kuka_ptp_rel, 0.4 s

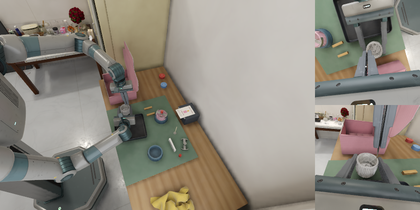R joints 12 -6 -13 85 -119 68 -72, 581 127 54, 23 91 -34, 97 -24 1, 65. L joints 67 33 -82 104 67 -82 -36, 596 115 124, 10 -11 -99, -96 25 -12, 3. Torso joints 823. Base. Camera 488 -554 989, 27 54 -80, 92 -37 6

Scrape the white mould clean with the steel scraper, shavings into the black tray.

R: PTP_REL {A1 0.11, A2 0.00, A3 0.05, A4 -0.40, A5 0.14, A6 -0.09, A7 -0.26}
R: GRIP(55.6)
L: PTP_REL {A1 -3.14, A2 -1.08, A3 -2.14, A4 -2.73, A5 -4.15, A6 3.23, A7 3.44}
L: GRIP(0.0)
SET_torso({t1 1.1})
